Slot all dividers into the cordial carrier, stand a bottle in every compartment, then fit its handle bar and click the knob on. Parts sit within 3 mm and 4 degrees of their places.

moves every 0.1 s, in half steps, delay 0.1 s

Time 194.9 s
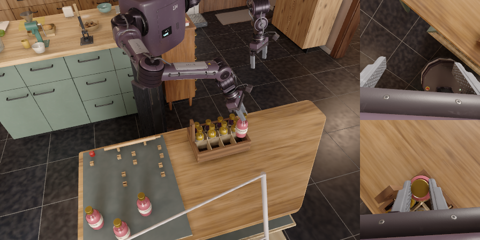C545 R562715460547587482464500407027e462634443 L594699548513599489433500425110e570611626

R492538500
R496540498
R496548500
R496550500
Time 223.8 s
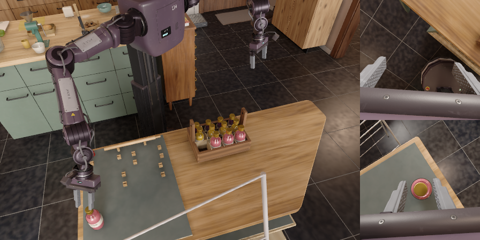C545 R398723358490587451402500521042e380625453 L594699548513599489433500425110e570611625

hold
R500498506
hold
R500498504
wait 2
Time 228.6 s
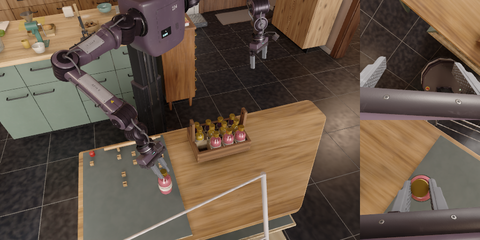C545 R473720391542587473446500416027e386627449 L594699548513599489433500425110e570611625

R558486564500462500500
R554484566498462500500
R551490572500464500500
R551488574500464498500
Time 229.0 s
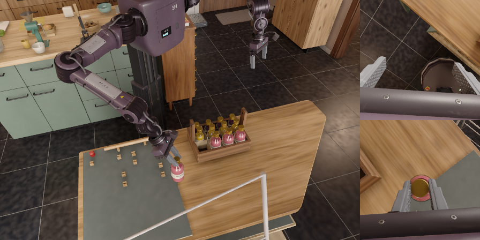C545 R486717405547587486473500404027e390627446 L594699548513599489433500425110e570611625

R549488576500462500500
R547488574500462500500
R549486574500464498500
R547488574500464500500e539500481
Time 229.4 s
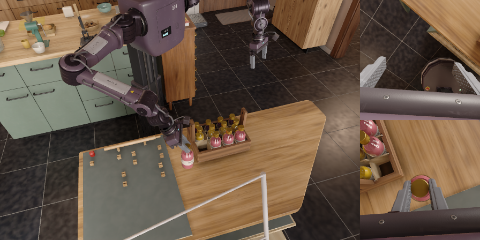C545 R497716421550587500501500400027e395628443 L594699548513599489433500425110e570611625

R547488574500462500500e547496478
R547486574500462500500
R545486575500464500500
R540488567500468498500
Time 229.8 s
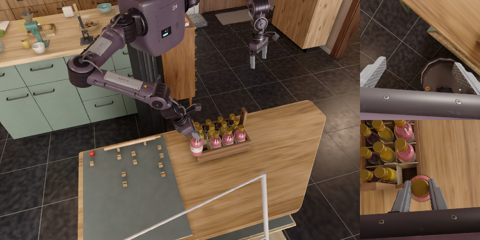C545 R507714437547587514529500404027e404628439 L594699548513599489433500425110e570611625

R532490551500474498500
R517496531500484500500
R504504514
R498508504
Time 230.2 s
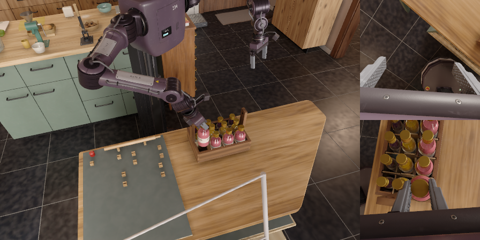C545 R515713448544587523547500412027e412628437 L594699548513599489433500425110e570611626

hold
hold
R498496500
hold
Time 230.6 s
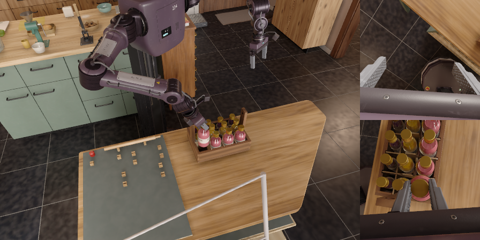C545 R515714448544587523547500412027e413629437 L594699548513599489433500425110e570611626

hold
R498510502
R498526504502498500500
R496538504
R496542502
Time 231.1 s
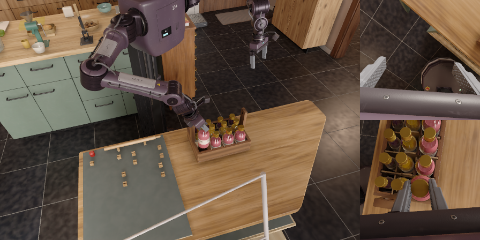C545 R515717449544587524548500412027e414630437 L594699548513599489433500425110e570611626

R498546500
R498550500
R496546502
R496538502
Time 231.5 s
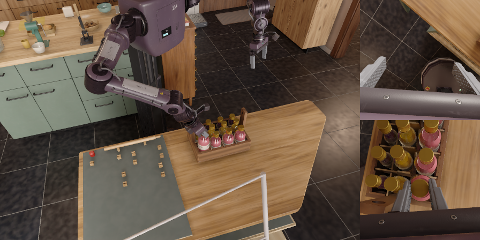C545 R515730449544587525548501412027e418635437 L594699548513599489433500425110e570611626

R498520500
hold
hold
hold
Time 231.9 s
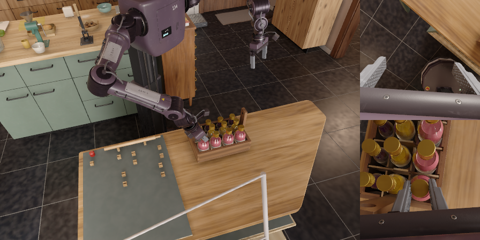C545 R515734449543587524548501412027e419636437 L594699548513599489433500425110e570611626

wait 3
R496496500
hold
hold
R498496502
R498498502500500500515
hold
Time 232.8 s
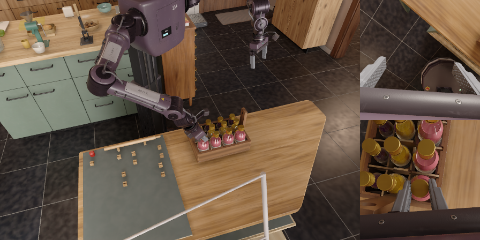C545 R515734448543587524548501412027e418636437 L594699548513599489433500425110e570611626

hold
hold
hold
hold
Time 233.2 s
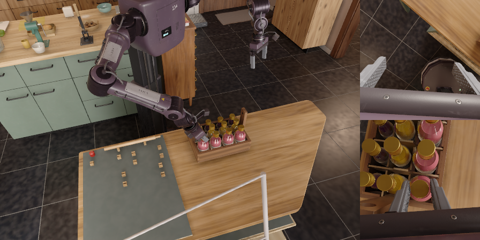C545 R515734448544587525548501412040e418636437 L594699548513599489433500425110e570611626

R498496502
R500472500498502500500e498484498
R500448498498506500500
R502442494498514502500
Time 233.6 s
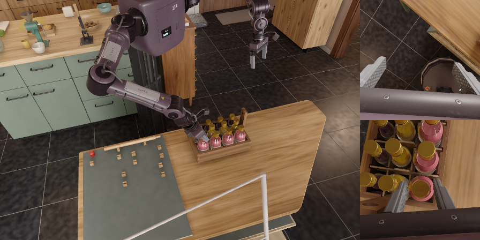C545 R515730448544587523547500412042e417633436 L594699548513599489433500425110e570611625

R506450488498522504500
R509464484498530508500
R511478480498536508500
R511486480498536508500
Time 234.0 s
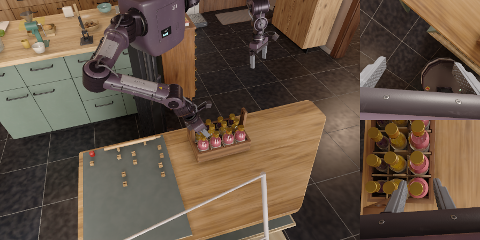C545 R516721446544589515533500405042e416631436 L594699548513599489433500425110e570611626

R511486480498536510500
R511484480498536510500
R509484482498536508500
R507484482498536508500
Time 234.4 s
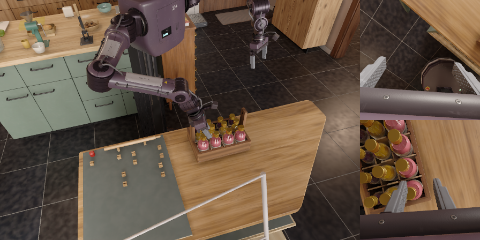C545 R519718441540592503505501400042e420631436 L594699548513599489433500425110e570611625

R507486482500536508500
R509486482502536508500
R509486482502538510500e544490496
R507484482502536510500
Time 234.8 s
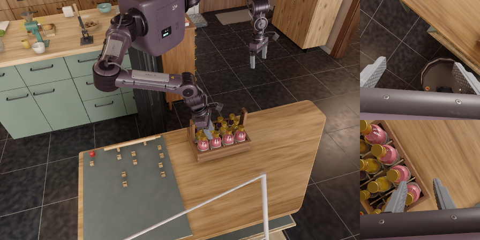C545 R522714436533594492474501403042e429629435 L594699548513599489433500425110e570611626

R507484482502536508500
R507484482502536508500
R507486484504536508500
R507486484504536508500
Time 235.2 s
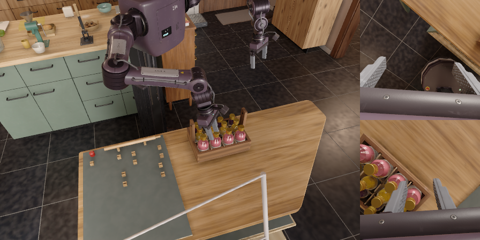C545 R524711432523596486448500414042e437628435 L594699548513599489433500425110e570611626

R507484484504536508500
R507484484506536506500
R508486486506536506500e544484508 Le502500496
R508484486506536506500e546470508
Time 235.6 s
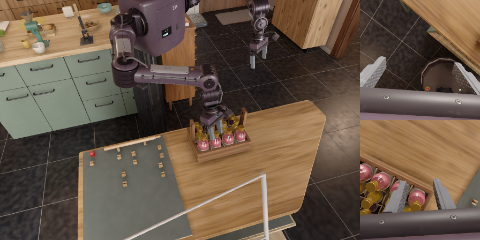C545 R526709428514598486426500432042e445626436 L594699548513599489433500425110e570612626

R508484486506536506500e546466512 Le504494490
R508486486508536504500e547464514
R508484486508536504500e547466516
R510482486508536504500e547472518
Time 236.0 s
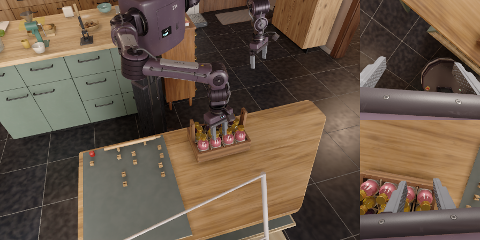C545 R528706425507599488412500452042e452620438 L594700548513599489433500425110e570611626

R508484486508536504500e541474519
R508486486508536502500e539478519
R510484486508536502500e543478523
R510484486508536502500e541486523
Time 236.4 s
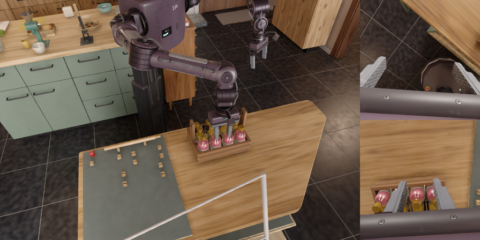C545 R531702421501600494402500482042e461612443 L594699548513599489433500425110e570611626

R510484488508534500500
R506486490506528500500
R502492492504520500500
R500494496502512500500e520500511
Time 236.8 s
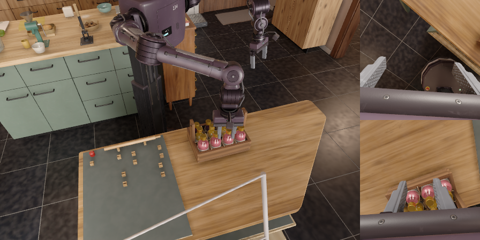C545 R534700419500600499400500504042e465612445 L594699548513599489433500425110e570611626

hold
hold
hold
hold
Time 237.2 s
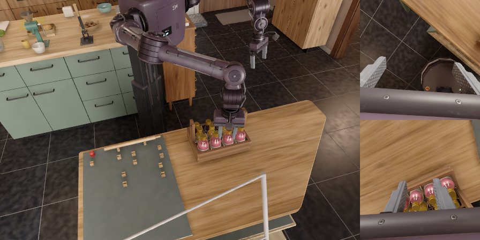C545 R534699418500600500400500509042e467611446 L594699548513599489433500425110e570611626

hold
R494502500
hold
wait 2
B499498497
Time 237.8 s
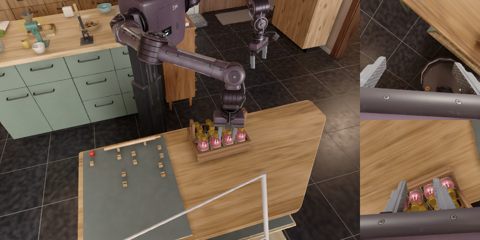C545 R534699418500600500400500509042e466612445 L594699548513599489433500425110e570611626

B498492488
B495483474
B492475461
B489468450
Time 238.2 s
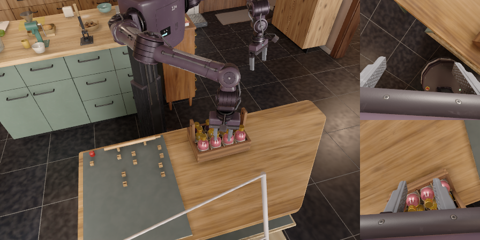C545 R523699412499600499401499514042e452612441 L590700539512599488430499429110e568611613

B486461441
B484456433
B484454429
B483454427
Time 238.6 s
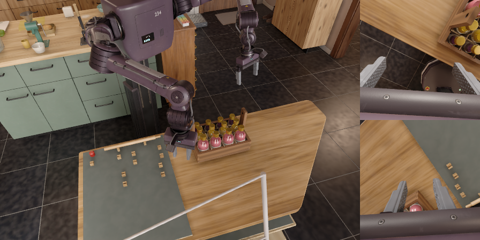C545 R482700393500600500405500530042e421612435 L569699508510599486419500442110e562611589

B483454427
R498498506 B483456429
B485459435
B487463443
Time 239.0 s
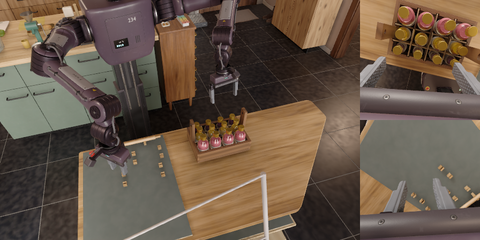C545 R424699382500600500414500550042e375611435 L534699474507599485408500461110e545611555

B490469453
B492477464
B495486477
B498494490
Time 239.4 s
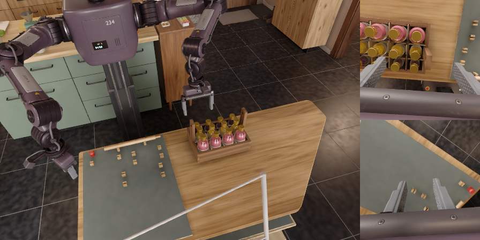C545 R383700381500600500422500563042e344612441 L506699455505599484403501475110e530611534

hold
hold
hold
hold
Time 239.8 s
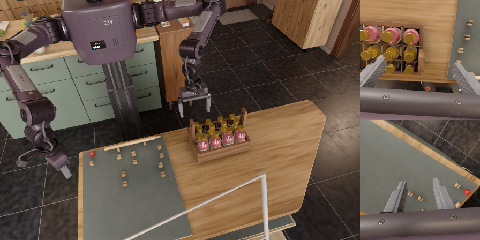C545 R381699381499600500423500564042e341612442 L505700454504599484403500477110e528611531

hold
hold
hold
hold
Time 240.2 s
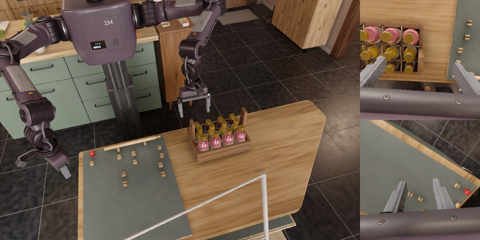C545 R380699381500600500423500564042e340612442 L504699454504599483403500477110e528611531

L476510493496506500460
L447520482494512498460
L423526475490516496460
L407532467488518498500
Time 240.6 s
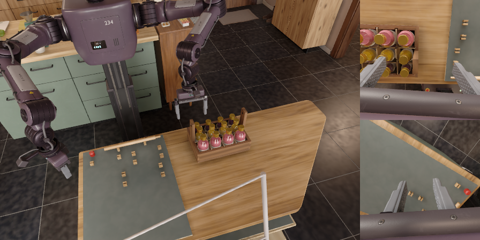C545 R381699381499600500423500564042e340612442 L497702451504598480402500483110e527611525

L399536465486520498500e473506427
L401536465486520500460e469506427
L401536465486520500460e468512429
L403536467486522500472e461518427
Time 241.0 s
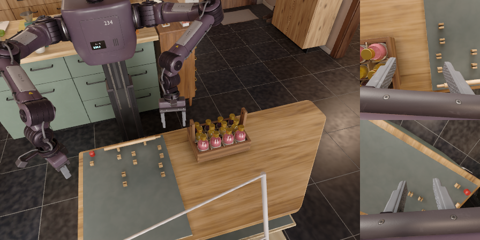C545 R380699381500600500423500564042e340612442 L475711443501596470400500497063e521613510

L401536471486522502500e460520433
L399536475486520502500
L397536482486520502500
L397536486484522503500
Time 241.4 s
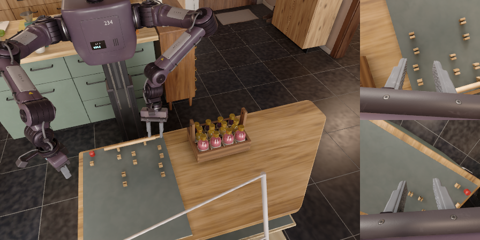C545 R380699381499600500423500564042e340612442 L456718437496593463401500511042e514617499

L398536494484522503500
L396536500486522504500
L396536504486522504500e445538458
L398538510486522504500e443534460
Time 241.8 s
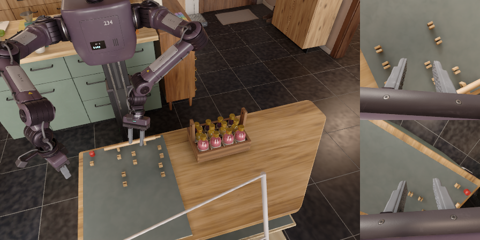C545 R380699381500600500423500564042e340612442 L433727434487588454404500528042e503625488

L399538518486522504500
L399536524488522506500
L401534527488520506500
L403536531488520506500
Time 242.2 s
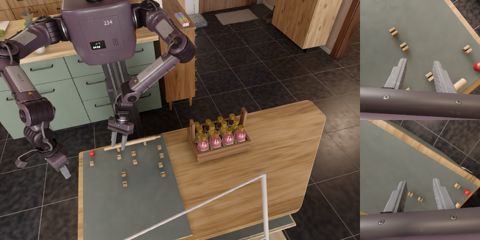C545 R380699381500600500423500564042e340612442 L410735437476583450410500543042e491634480

L403536533488520508500
L403536533488522508500
L403534535488522508500e436548494
L405532533488520508500e444556504
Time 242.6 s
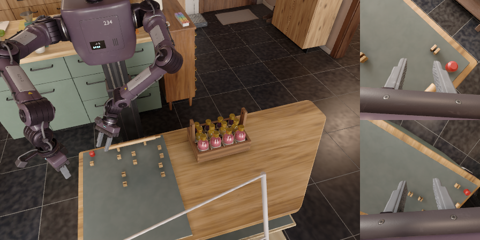C545 R380699381500600500423500564042e340612442 L385744444462576447419500558042e473646476

L423528529490516506500e458554511
L447520522494512504500e475546515
L474510511
L496502504498502502500
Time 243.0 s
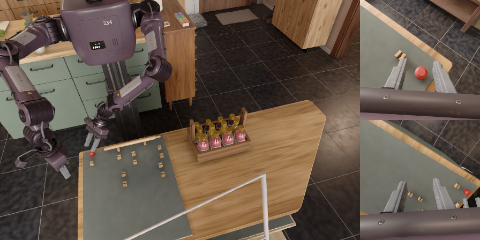C545 R379699381500600500423500564042e340612442 L370750449454572448425500566042e467655478

hold
hold
hold
hold
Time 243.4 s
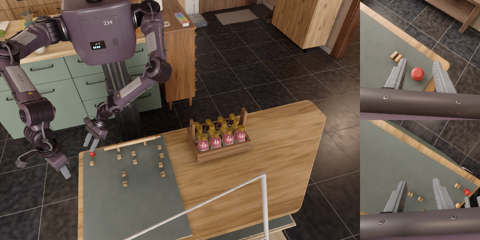C545 R380700381500600500423500564042e340612442 L369750450453571448426500567042e466656478

L502498502
L506498502
hold
hold
hold
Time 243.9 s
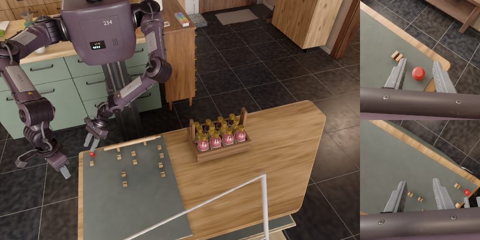C545 R380699381500600500423500564042e340612442 L370750450453571448426500567042e467655478

L500524502e503530516
L500548502e505556530
L502554504e501556532
L502546504e497546528
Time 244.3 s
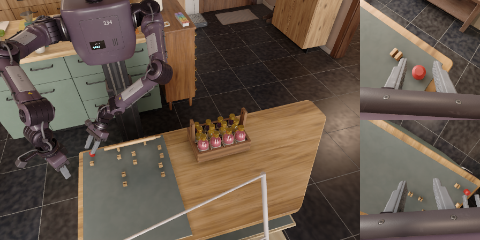C545 R380700381500600500423500564042e340612442 L370756449453571448426500567042e467661481

L502526502e499526518
hold
hold
hold
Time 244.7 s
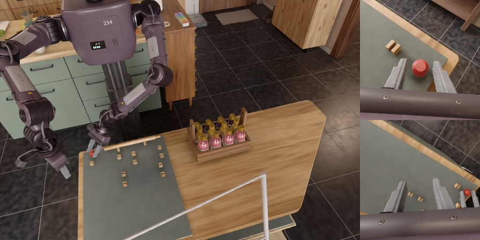C545 R380699381500600500423500564042e340612442 L370762449453571448426500567042e467668485

L502500504500500500460
L502500504500500500460
L502498502500500500460
hold
L500498502500500500460
hold
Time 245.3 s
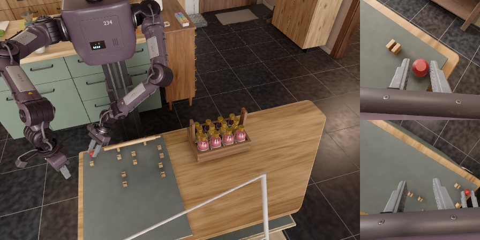C545 R380699381500600500423500564042e340612442 L370762449453571448426500567025e467668485

hold
hold
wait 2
L502488502
L502468502
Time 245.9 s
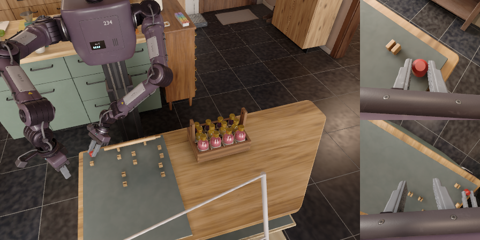C545 R380699381500600500423500564042e340612442 L370762450453571448426500567025e467668485

L510460498502496500500
L524466493504488496500
L540472487510480492500
L551476480514472490500
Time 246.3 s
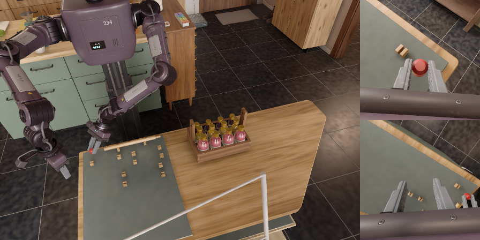C545 R380699381500600500423500564042e340612442 L375754448459574447420500560025e473664485

L559478478516468489500
L561480480516468489500
L561480480518468491500
L559482480518468491500
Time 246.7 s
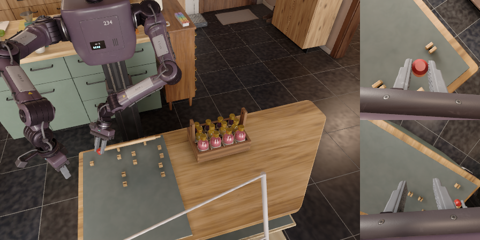C545 R380699381500600500423500564042e340612442 L388749443478583449408499540025e479667488

L559482480518468493500
L559482480520468493500
L559482482520468495500
L557480482520468495500
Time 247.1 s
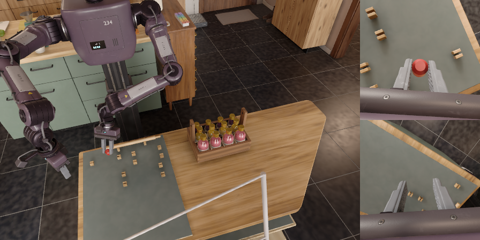C545 R380699381500600500423500564042e340612442 L399746438491590457402499519025e480670491

L557480482520468497500
L555480484520468499500
L555480484520468499500
L553480484520468499500
